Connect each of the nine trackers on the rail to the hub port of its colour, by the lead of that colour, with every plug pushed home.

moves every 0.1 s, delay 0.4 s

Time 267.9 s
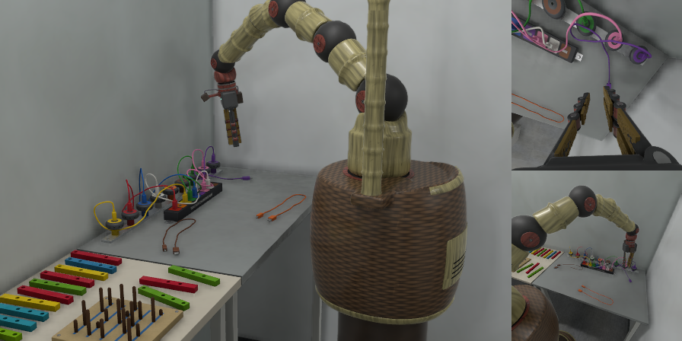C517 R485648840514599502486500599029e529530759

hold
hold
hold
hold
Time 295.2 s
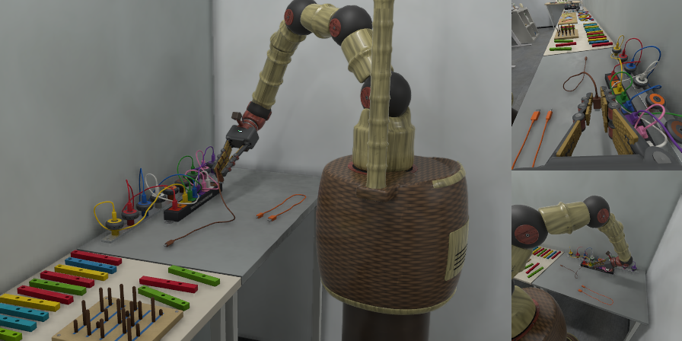C517 R476657776452552430418500557016e540536769

R503501520497535510500
R501501522499535510500
R499500526500534510500
R496502532501533510500
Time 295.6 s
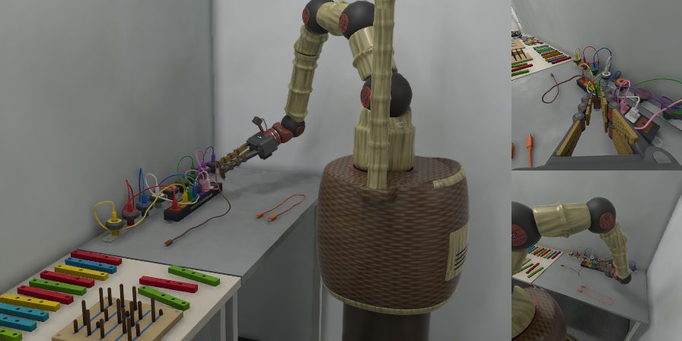C517 R478657785420540455452501587016e553536772

R492503539502531510500
R486510542502524507500
R482517539502515504500
R484520522501507502500
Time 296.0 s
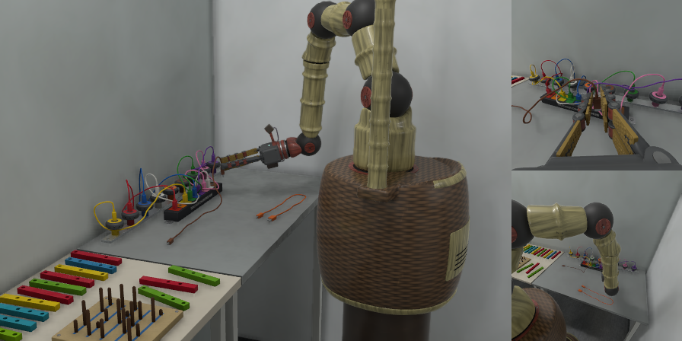C517 R478658797403524506506501600016e556539770

R490517504
R494509495
R497503495
hold
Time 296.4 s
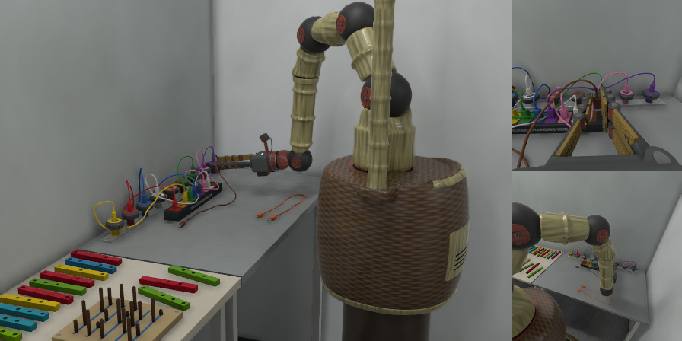C517 R473664815407515534535501594016e549550770

hold
hold
hold
hold
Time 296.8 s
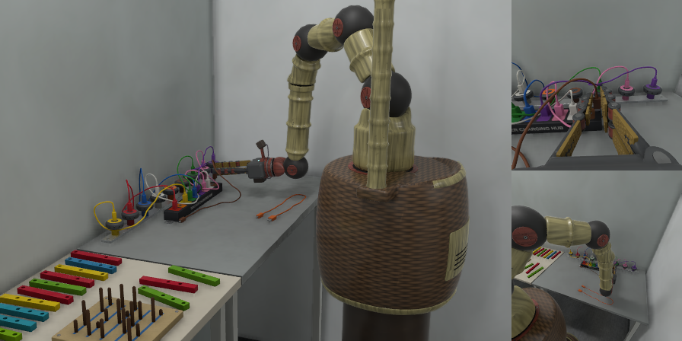C517 R471669814408515535536501593016e546556770

hold
R499497497
hold
R499498497
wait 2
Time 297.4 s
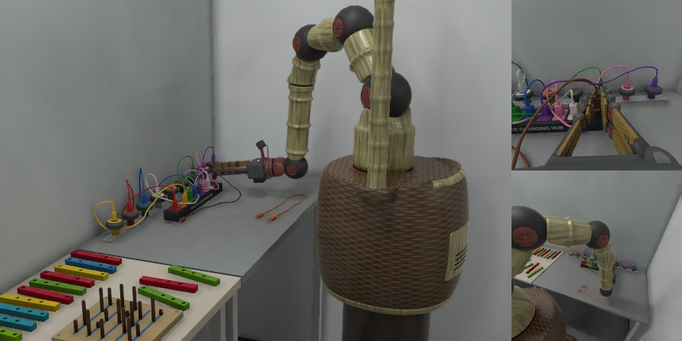C517 R471669814408515535536501593016e546556770

hold
R500499495501501500500
R499500491
R498500489
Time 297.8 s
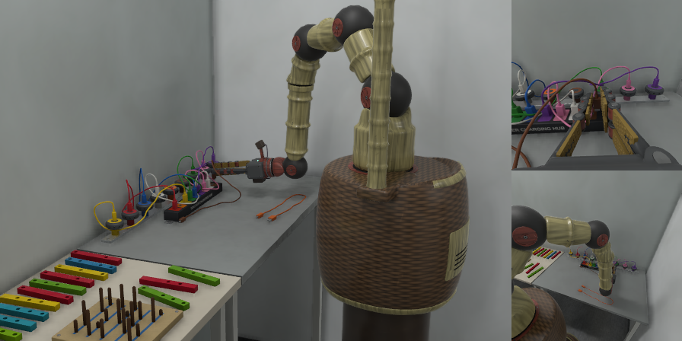C517 R470669814408515535536501593016e546556770

R497499489500501500500
R498499492
hold
R500498498
hold
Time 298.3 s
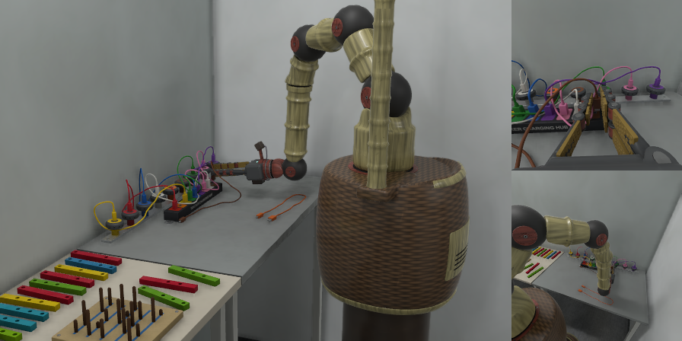C517 R470669811408515536536500593016e544556769

hold
hold
R500499499
R500500499
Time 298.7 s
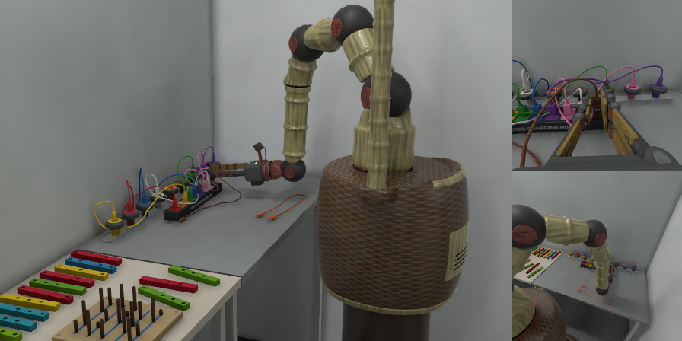C517 R469669810408515537537500593016e543556768

R500502499
R500502498
R501503498
R501504498
R501506498
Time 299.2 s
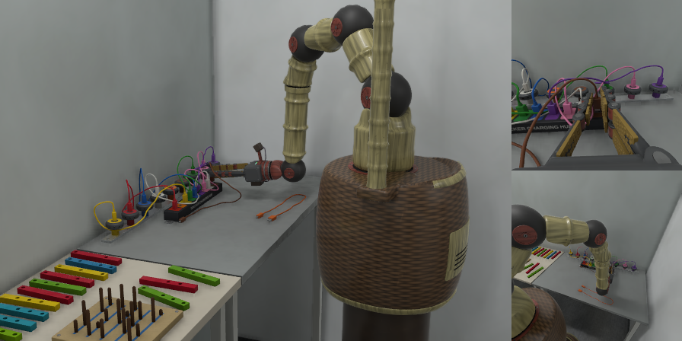C517 R469670810408515537537500593016e543556768

R501508497
R501510497
R501512497
R501513497
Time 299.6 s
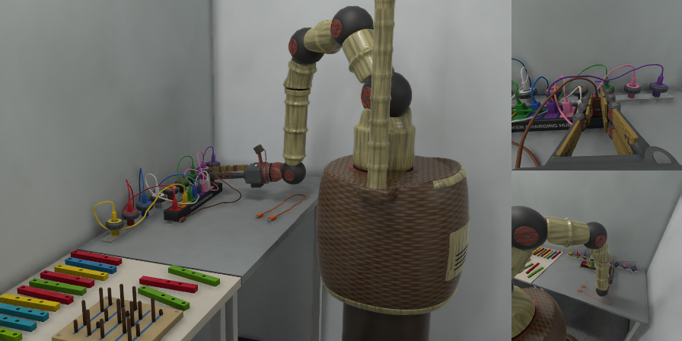C517 R469671810408514537537500593016e543558768

hold
hold
R501504497
R500499498498500497510
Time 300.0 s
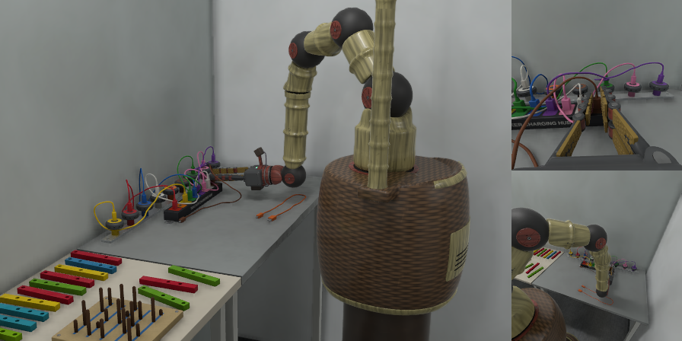C517 R469673810408512537537499593016e542561769

R500498498498500498506
hold
hold
hold
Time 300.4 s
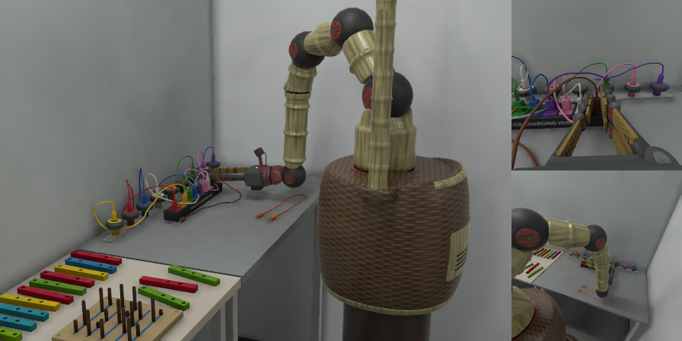C517 R469673810408513537537499593016e542561769

hold
R502497498
R510495495
R521492491500500499500
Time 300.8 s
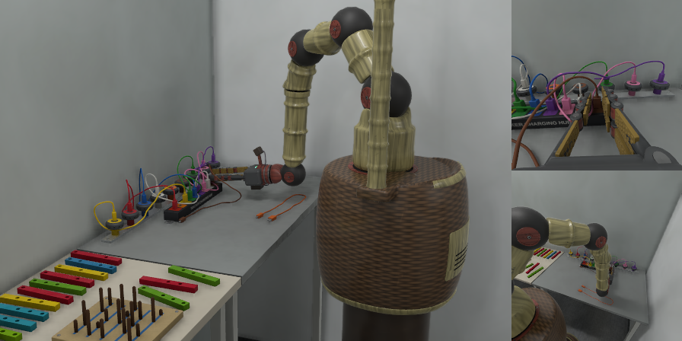C517 R469673810408515537537500593022e542559769

R535486485498500494500
R544480481496499488500
R541474479493495482500
R532472479492489477506
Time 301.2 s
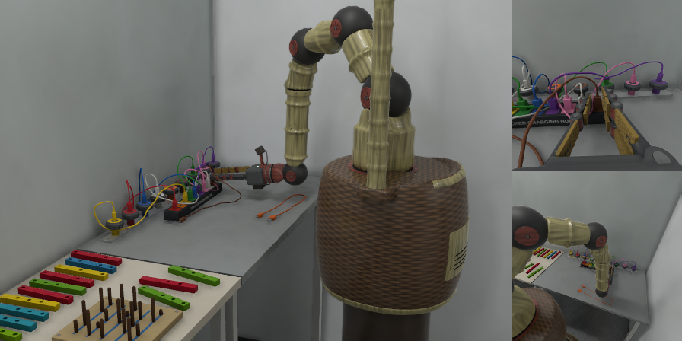C517 R472672808408515537537500593022e543558769

R521476479493482476500
R514482477495477477500
R508488479497473479500
R504490481499471482500
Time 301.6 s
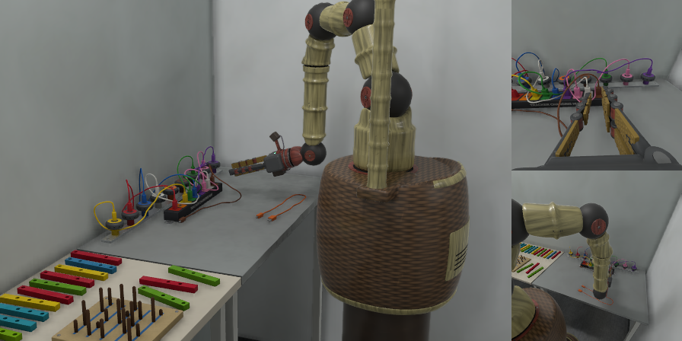C517 R487665802411531533535500594022e555540766

R501493482501469484500
R499494482503468485500
R496494482505467486500
R494495480506465486500
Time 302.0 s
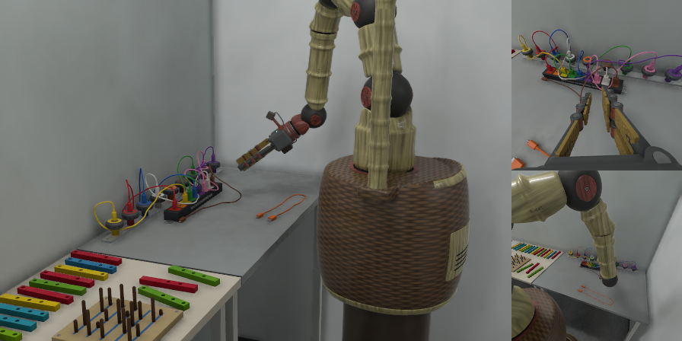C517 R493657793420560505505500600022e561517759

R493495479508463487500
R492495478510462487500
R490495477512462489500
R489496476513461490500
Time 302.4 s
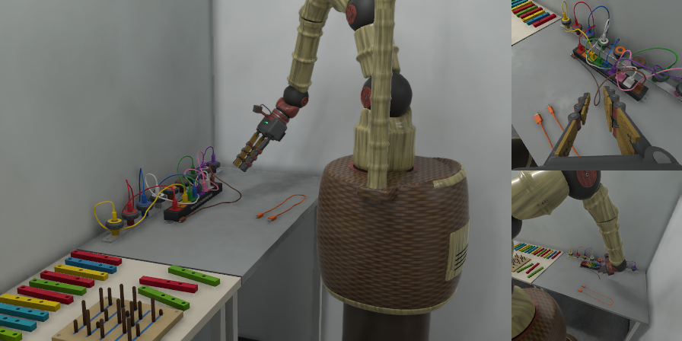C517 R493655785443577473456499590028e556510758

R489496475514461492500
R489496475515461494500
R490497474516461497500
R490497474516461499500
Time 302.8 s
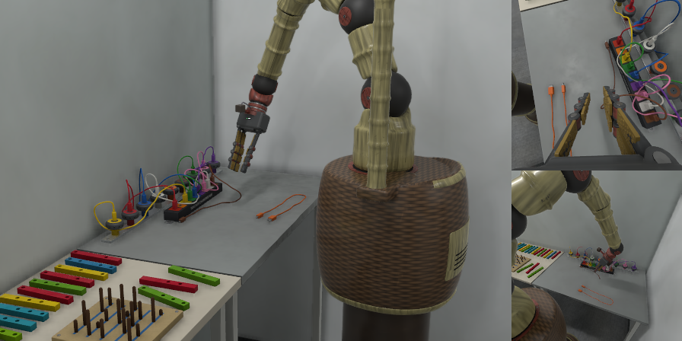C517 R489654776475589463416499554028e545507752

R490498473515460502500
R490498473513459503500
R490499474510459504500
R489499476508458505500
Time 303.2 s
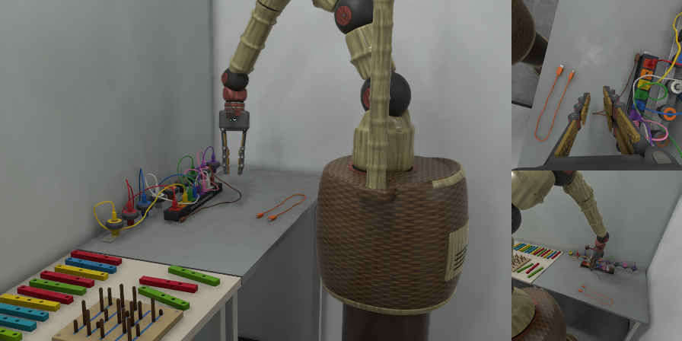C517 R485653766500597477400500499028e535504740

R490501476504458504500
R490500477502458503500
R489500478501458502500
R488501478500458500500
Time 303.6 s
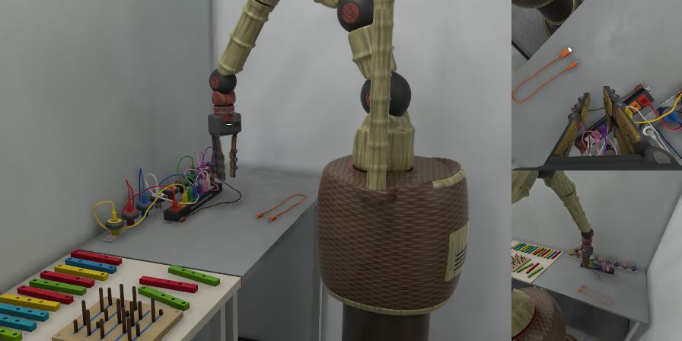C517 R480653755503600496418500443028e531499726

R488503479499458500500
R486504480499458500500
R486504481500458500500
R485505482500458500500
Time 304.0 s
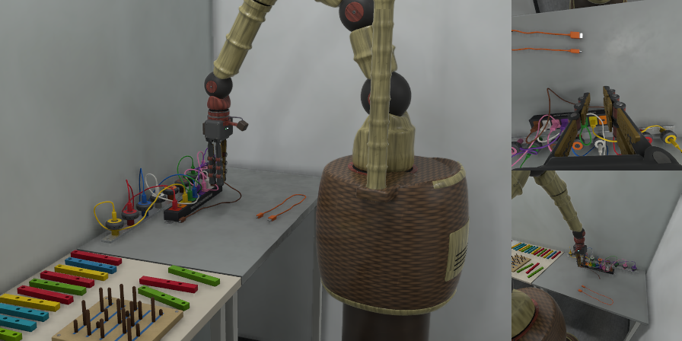C517 R475654745500600501467501406028e530498718

R484506484500459500500
R481508486499459501500
R477511487499459501500
R473516491500460500500
